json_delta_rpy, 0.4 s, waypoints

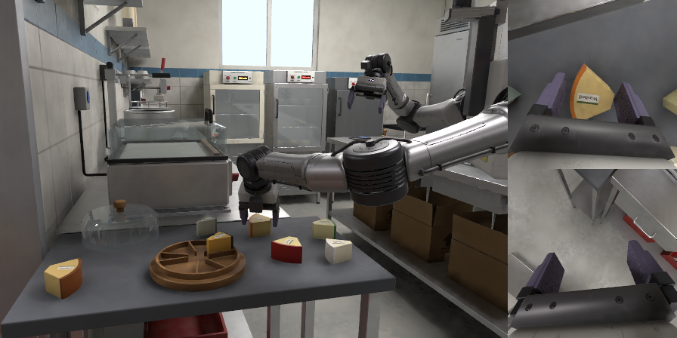R 375 -273 1206, 20 54 -82, 98 -17 12, 94. L 626 169 919, 3 -39 -92, -100 -9 0, 72. Base. Camera 376 1124 1249, 27 -94 -20, -96 -27 1

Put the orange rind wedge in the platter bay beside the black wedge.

{"right": {"position": {"x": 0.0, "y": -0.1, "z": 0.0}}, "left": {"position": {"x": -0.1, "y": -0.1, "z": 0.2}, "grip": 0.58}}
